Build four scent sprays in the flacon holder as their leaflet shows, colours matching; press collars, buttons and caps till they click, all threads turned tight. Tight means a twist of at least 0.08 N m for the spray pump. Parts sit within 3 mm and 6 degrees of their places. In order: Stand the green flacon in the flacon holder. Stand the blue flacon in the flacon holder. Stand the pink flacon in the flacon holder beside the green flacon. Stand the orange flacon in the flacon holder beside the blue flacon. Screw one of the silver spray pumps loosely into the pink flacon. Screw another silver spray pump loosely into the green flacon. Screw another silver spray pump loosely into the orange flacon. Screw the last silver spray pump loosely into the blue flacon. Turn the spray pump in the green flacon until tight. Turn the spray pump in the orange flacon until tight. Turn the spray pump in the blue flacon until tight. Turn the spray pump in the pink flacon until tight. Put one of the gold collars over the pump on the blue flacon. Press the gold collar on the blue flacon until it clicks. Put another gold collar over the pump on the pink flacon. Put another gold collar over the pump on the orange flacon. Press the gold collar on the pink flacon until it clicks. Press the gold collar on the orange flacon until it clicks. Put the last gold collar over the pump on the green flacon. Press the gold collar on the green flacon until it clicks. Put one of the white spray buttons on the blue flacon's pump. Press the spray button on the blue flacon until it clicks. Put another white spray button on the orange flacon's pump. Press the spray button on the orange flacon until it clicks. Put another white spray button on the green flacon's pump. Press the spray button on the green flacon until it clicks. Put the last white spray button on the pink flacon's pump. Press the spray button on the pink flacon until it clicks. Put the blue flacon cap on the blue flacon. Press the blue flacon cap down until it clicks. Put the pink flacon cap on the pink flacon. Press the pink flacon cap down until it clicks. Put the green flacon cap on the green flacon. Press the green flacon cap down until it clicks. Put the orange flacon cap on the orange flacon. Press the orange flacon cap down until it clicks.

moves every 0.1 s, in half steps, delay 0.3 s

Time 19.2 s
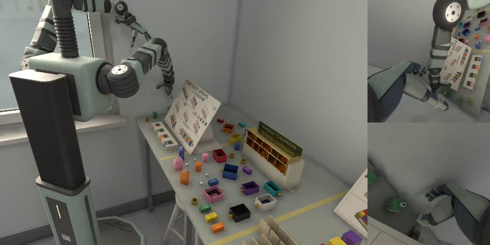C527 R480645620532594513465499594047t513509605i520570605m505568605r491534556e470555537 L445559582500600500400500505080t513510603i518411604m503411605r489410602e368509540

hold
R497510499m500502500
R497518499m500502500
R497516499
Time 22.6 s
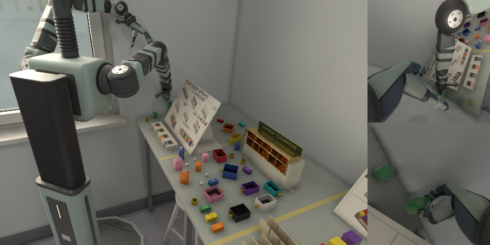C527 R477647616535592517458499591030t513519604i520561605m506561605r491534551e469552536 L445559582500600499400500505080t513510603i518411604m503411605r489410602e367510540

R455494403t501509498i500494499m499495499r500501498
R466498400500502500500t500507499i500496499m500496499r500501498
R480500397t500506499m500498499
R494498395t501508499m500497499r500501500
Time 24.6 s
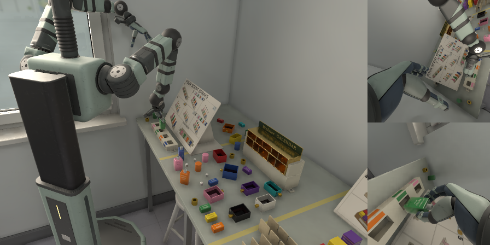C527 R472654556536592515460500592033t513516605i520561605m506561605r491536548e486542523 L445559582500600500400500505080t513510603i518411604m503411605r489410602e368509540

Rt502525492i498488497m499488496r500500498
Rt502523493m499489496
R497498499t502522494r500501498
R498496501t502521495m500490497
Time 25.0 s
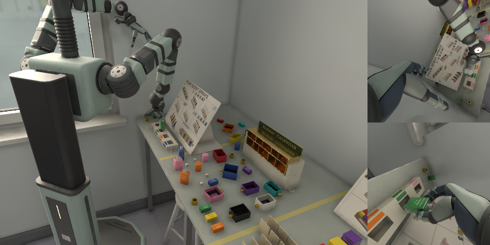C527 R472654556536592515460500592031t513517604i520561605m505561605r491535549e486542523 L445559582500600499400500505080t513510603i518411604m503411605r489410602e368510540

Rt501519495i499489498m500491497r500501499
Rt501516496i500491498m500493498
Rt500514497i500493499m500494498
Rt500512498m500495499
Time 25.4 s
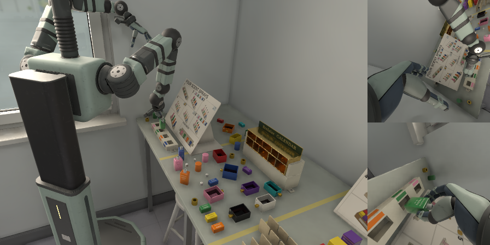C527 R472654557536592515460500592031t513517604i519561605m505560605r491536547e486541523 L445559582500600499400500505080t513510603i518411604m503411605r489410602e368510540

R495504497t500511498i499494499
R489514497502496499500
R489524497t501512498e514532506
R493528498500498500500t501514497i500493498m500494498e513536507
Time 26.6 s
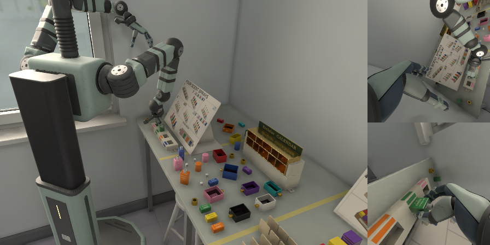C527 R471663557535592516459500591031t513517604i520560605m506560605r491536547e488551526 L445559582500600499400500505080t513510603i518411604m503411605r489410602e368509540

hold
hold
Rt501507499i500496499m500497499
R500498500t501500500i501500500m501500500
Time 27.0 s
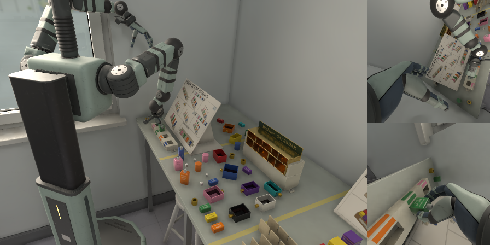C527 R471663556535592516459500591031t513517605i520560605m505560605r491536547e488551526 L445559582500600499400500505080t513510603i518411604m503411605r489410602e368510540

Rt500499500i500501500m501501500
R497494499m500501500
R497480499t499500500i499501500m500501500
R501462496500498500500t500499500i500502500m500501500
R509446481499490503500t500495500i500505500m500505500
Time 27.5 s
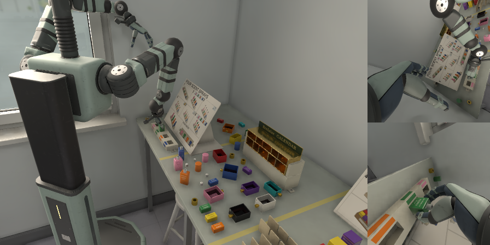C527 R471663557535592516459500591035t513514605i520562605m506562605r491536547e488551526 L445559582500600499400500505080t513510603i518411604m503411605r489410602e368510540

R519442460495480506500t500494500i500507500m500507500r500499504
R533460433493462511500r500498505
R543484411490446514500t500498500r500498506
R549496403488438514500r500499504
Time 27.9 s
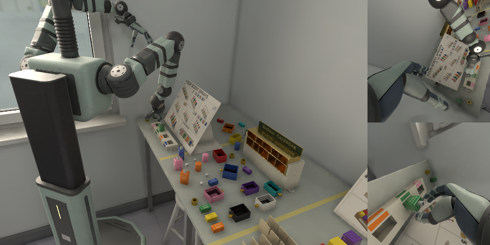C527 R473653553532593517452501588043t513511605i520567605m506566605r491536548e492541518 L445559583500600499400500505080t513510603i518411604m503411605r489410602e368509540

R550498400485436513500r500499503
R548498401483436512500r500500502
R546498401482436510500
R544498402482438508500
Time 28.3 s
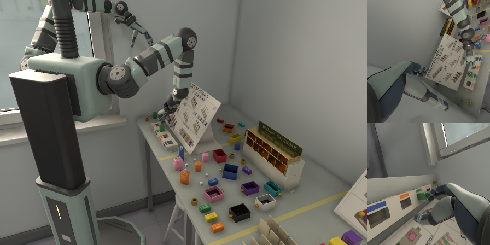C527 R482651534515597520421500561048t513509605i520569605m506569605r492534554e503538501 L445559582500600500400500505080t513510603i518411604m503411605r489410602e368510540

R546498401479438507500
R547498403478438503500
R543500411480442502500
R531506432485454500500
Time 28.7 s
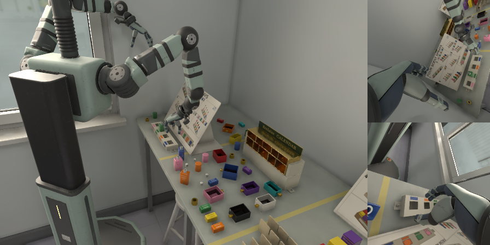C527 R491651516503599513403500525048t513509605i520569605m506569605r491534555e503537499 L445559582500600499400500505080t513510603i518411604m503411605r489410602e367510540

R517512455491470499500
R507510477496486499500
hold
hold
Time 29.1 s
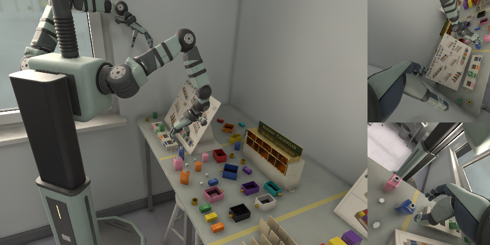C527 R500652498500600501401500486048t513509605i520569605m506569605r491534555e500541507 L445559582500600499400500505080t513510603i518411604m503411605r489410602e368510540

R496498499499500498500
hold
R497498499
hold
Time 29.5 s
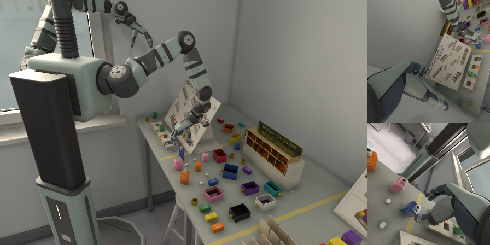C527 R500653497500600500401500484048t513509605i520569605m506569605r491534555e500542508 L445559582500600500400500505080t513510603i518411604m503411605r489410602e368510540

hold
R496512499
R496528499500502500500
R496538499
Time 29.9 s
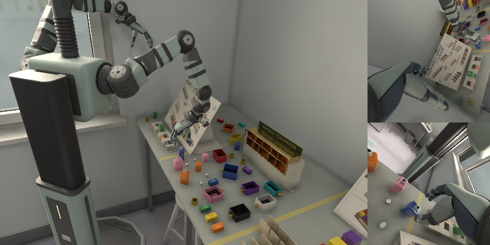C527 R500653497500600500401500484048t513509605i520569605m506569605r491534555e500541508 L445559582500600499400500505080t513510603i518411604m503411605r489410602e368510540

R497540499
R497534499
R497528499
R497516499
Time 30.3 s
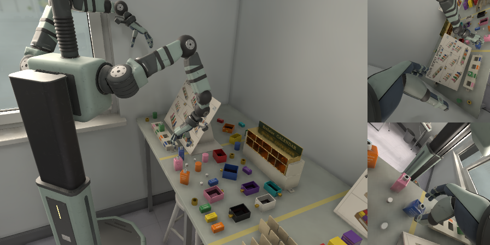C527 R500660497500600500401500485048t513509605i520569605m506569605r491534555e503548509 L445559582500600499400500505080t513510603i518411604m503411605r489410602e368510540

hold
hold
hold
Rt500503500i500497500m500497500
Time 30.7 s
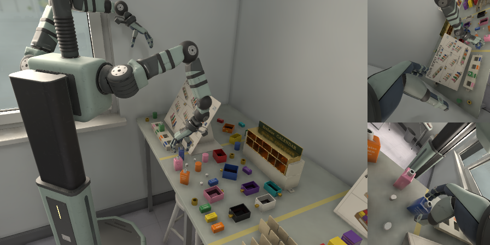C527 R500664497500600500401500485048t513509605i520569605m506569605r491534555e504552509 L445559582500600499400500505080t513510603i518411604m503411605r489410602e368510540

R497500499t500507500i500493500m500493500
Rt500510500i500490500m500490500
Rt500511500i500489500m500489500
Rt500504500i500495500m500495500
Rt500504500i500496500m500496500
Rt500509498i500495499m499496499
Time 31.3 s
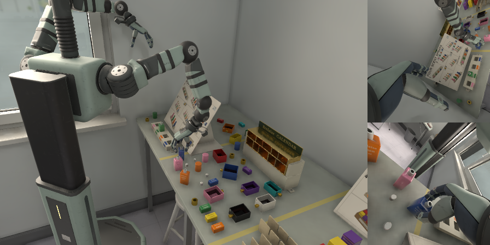C527 R500665497500600500401500485029t513518605i520559606m506559605r491534555e504552509 L445559582500600499400500505080t513510603i518411604m503411605r489410602e368510540

R497494499t503529489i498484495m499486494r500500498
R497474499t506543476i497477490m499478489
R495450504t506540477m499479489r500500497
R484428522500496500500t505537481i498478491m500480490
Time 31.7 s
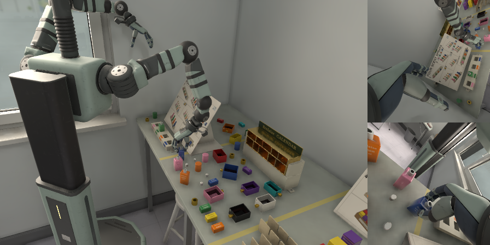C527 R500664497500600500401500485021t513522604i520556605m505556605r491534555e504552509 L445559582500600499400500505080t513510603i518411604m503411605r489410602e368510540

R473422542500490500500t503531486i499481494m501484493r500500498e457432509
R459444570500482500500t501525490i497486495m498487495r500500498
R449472590500474500500t501519494i496491497m497491497r500500498
R444494595498472501500t502514496i498493498m499493498r500500498
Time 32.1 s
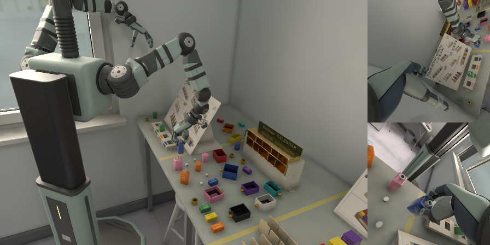C527 R497652502500600500402500482020t513522604i523554605m508555605r492534552e497540510 L445559582500600500400500505080t513510603i518411604m503411605r489410602e367510540

R449504590500476500500t502510497i499494498m500495498r500501498
R464522560500484500500t501508498i499495499m500496498r500501498
R481536527500492500500t501506499i499496499m500497499
R493528504t501509498i500495499m500496499r500501499
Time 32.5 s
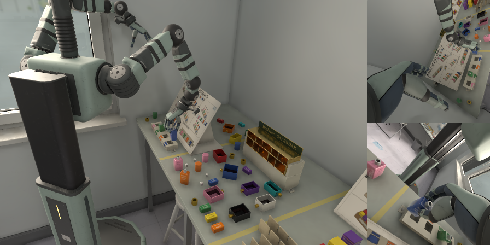C527 R487649521500600500407500464021t513521604i520555605m505555605r491534549e487537520 L445559583500600499400500505080t513510603i518411604m503411605r489410602e368510540

R497510499503500501500t501515496i499493498m500493498
Rt502520494i499490497m499491496
hold
Rt502520494m499491496r500500499
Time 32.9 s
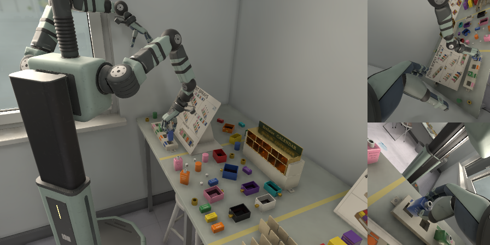C527 R485654525500600499408500461022t513521604i520555605m506555605r491536548e486542523 L445559582500600500400500505080t513510603i518411604m503411605r489410602e368509540

Ri498490497m500491497
Rt502521494i498489497
R499498498
R499500498t502518495i499491497m500492497
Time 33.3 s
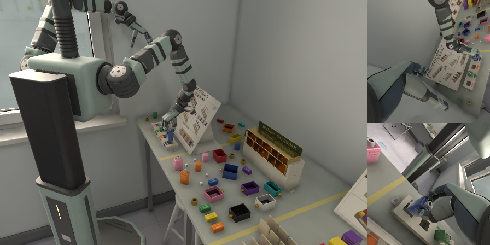C527 R485654525500600500408500461021t513521604i520555605m505555605r491536547e487542523 L445559582500600499400500505080t513510603i518411604m503411605r489410602e368510540

R499510496500496500500t501514497i499492498m500493498
R497520497500494500500t501510497i500494498m500495498
R497526497t501508498i500495499m499496499
R497526499t501507499i500496499m499497499r500500501
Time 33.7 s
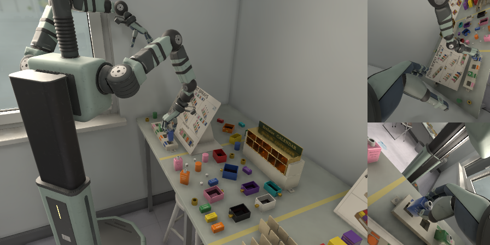C527 R485655525500600500408500460021t513521605i519555605m506555605r491536547e487543523 L445559582500600499400500505080t513510603i518411604m503411605r489410602e368510540

R497526499t501509498
R497524499t501512497i499494498m500495498
hold
R497504497r500500499
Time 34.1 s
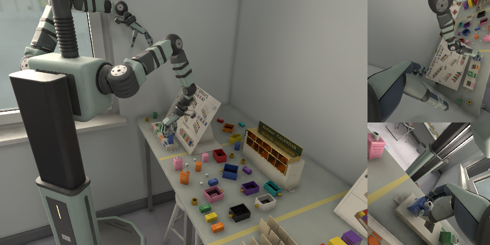C527 R485661524499600500409499458022t513520605i520555605m505555605r491536548e488549525 L445559582500600499400500505080t513510603i518411604m503411605r489410602e368510540

R497498499t501515496i499493498m500493497
Rt501517495i499491498m500492497
Rt502519495
Rm499492497
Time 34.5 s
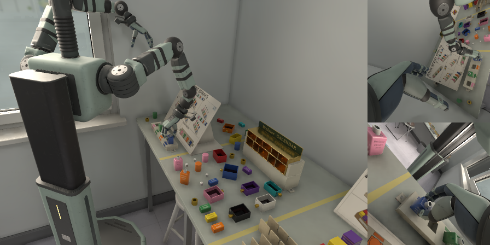C527 R485663524499600500409500458021t513521605i520555605m506555605r491536547e488550526 L445559582500600499400500505080t513510603i518411604m503411605r489410602e368509540

Rt501517495
Rt501513497i499493498m499494498
Rt501509498i499495499m500496499
Rt500503500i500498500m500499500
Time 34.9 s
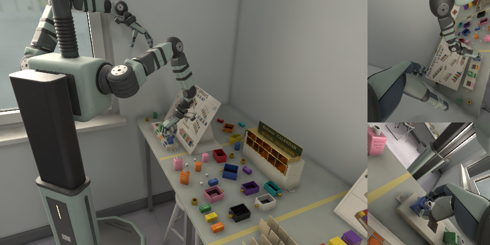C527 R485663524500600500409500459021t513521605i520555606m505555605r491536547e488550525 L445559582500600499400500505080t513510603i518411604m503411605r489410602e368509540

R497496499t500500499i500501500m501500500
Rt500500499m500501500
R499494498t500500499i500501500
R499482498t500499500m500501499
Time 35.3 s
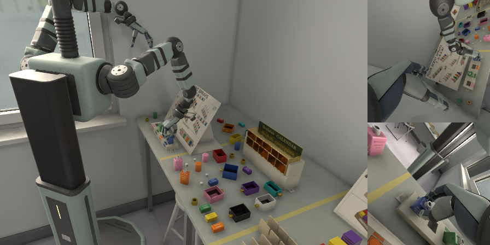C527 R485663524500600500409500459023t513520605i520556606m506556606r491536547e488550525 L445559582500600499400500505080t513510603i518411604m503411605r489410602e368510540

R497466497t500497500i500503499m500503499
R498452488499510498500t500494501i500507500m500506500r500499502
R503448476499522498500t500495500i500508499m500507500r500499504
R509464455500542500500t500497500i500505500r500500505
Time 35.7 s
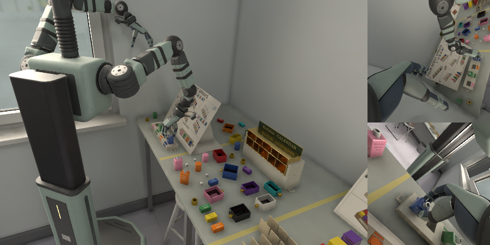C527 R485659524500600500409500459027t513518604i520557606m506557605r491536547e487547525 L445559582500600499400500505080t513510603i518411604m503411605r489410602e368510540

R512484439500558500500r500499505
R516496432500566500500r500499504
R516498432502566499500r500499503
R514498431502566499500
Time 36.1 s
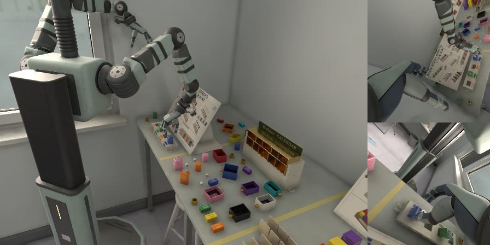C527 R487652516500600500401500485038t513514604i520565605m506564605r492535552e493539515 L445559582500600499400500505080t513510603i518411604m503411605r489410602e368509540

R512496431500566500500r500500501
R512496433500566500500
R514496433499566498500
R514496431499566498500
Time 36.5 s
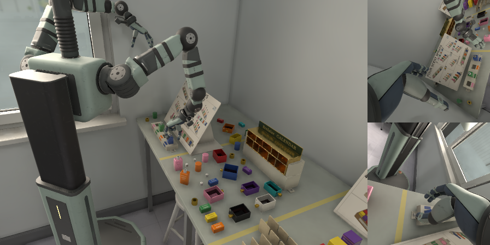C527 R491652502500600500406500533039t513514604i520565605m506564605r492534555e504537497 L445559582500600499400500505080t513510603i518411604m503411605r489410602e368510540

R514496431500566500500
R512496433500564500500
R512498438499562498500
R508506453499546498500
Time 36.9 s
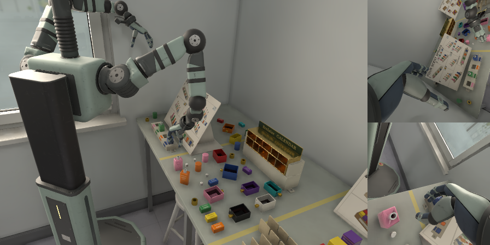C527 R494651488500600500432500574039t513513604i520565605m506564605r492534555e510538479 L445559582500600499400500505080t513510603i518411604m503411605r489410602e368510540

R505512469500530500500
R501508485500514500500
hold
R497500499
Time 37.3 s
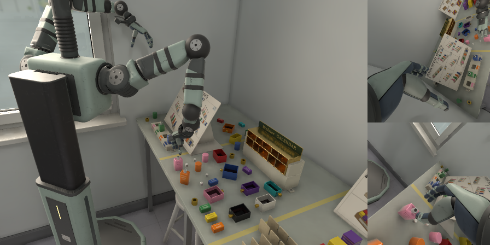C527 R496653478500600500462500592039t513513604i520565605m506564605r492534555e512541469 L445559582500600499400500505080t513510603i518411604m503411605r489410602e368510540

hold
R497498499
hold
hold
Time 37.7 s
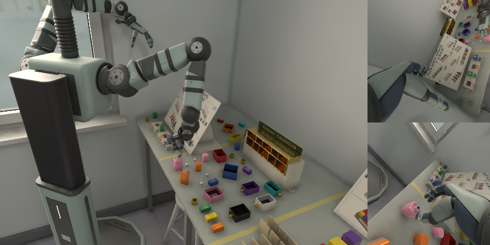C527 R496653477500600500464500593039t513513604i520565605m506564605r492534555e512542468 L445559582500600499400500505080t513510603i518411604m503411605r489410602e368510540

hold
R498510501500496500500
R498522501500492500500
R500534500500492500500
R500540500
R497538499
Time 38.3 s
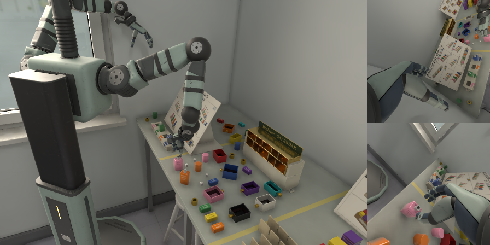C527 R496655478500600500462500592039t513513604i520565605m506564605r492534555e513544467 L445559582500600499400500505080t513510603i518411604m503411605r489410602e368510540

R497530499
R497516499
R497504499
hold
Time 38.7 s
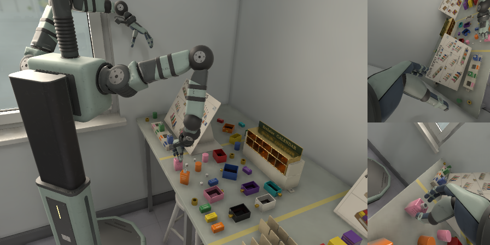C527 R497663478499600500459500591039t513513604i520565605m506564605r492534555e515550464 L445559582500600499400500505080t513510603i518411604m503411605r489410602e368510540

hold
R497500499t500502500i500498500m500499500
Rt500505500i500495500m500495500
R497500499t500505500i500495500
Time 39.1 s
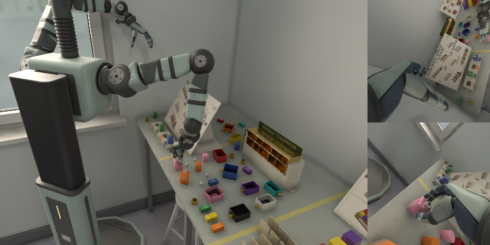C527 R497664478500600500459500591039t513513604i520565605m506564605r492534555e516551463 L445559582500600499400500505080t513510603i518411604m503411605r489410602e368510540

Rt500505500i500495500m500495500
Rt500504500i500495500m500495500
Rt500504500i500496500
Rt500504500
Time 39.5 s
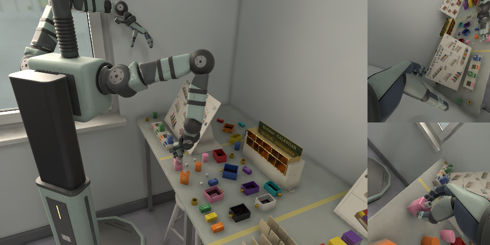C527 R497665478500600500459500591030t513518604i520560605m506560605r492534555e516551463 L445559582500600499400500505080t513510603i518411604m503411605r489410602e368510540

R497496499t501519494i498491497m499492497r500500499
R497478499t504536483i497482493m499483492r500500497
R497456499t506542476i497477490m499479489e488460516
R497428503t505538479i498478491m499480490
R494408508t505536481r500500498
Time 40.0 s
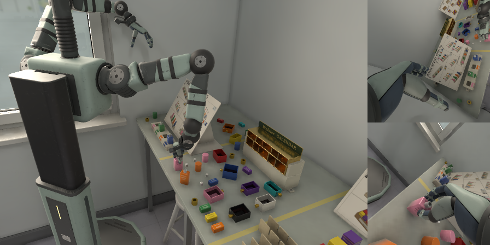C527 R497664478500600500459500591021t513523604i520556605m505556605r492534555e515550464 L445559582500600499400500505080t513510603i518411604m503411605r489410602e368510540

R488402523t504531486i495482494m501484493r500500498
R484406541500494500500t504525490i494488496m498487495r500500498
R476422564500472500500t505518494i495492498m497491497r500500498
R470444583500450500500t504513496i497494498m499493498r500501498
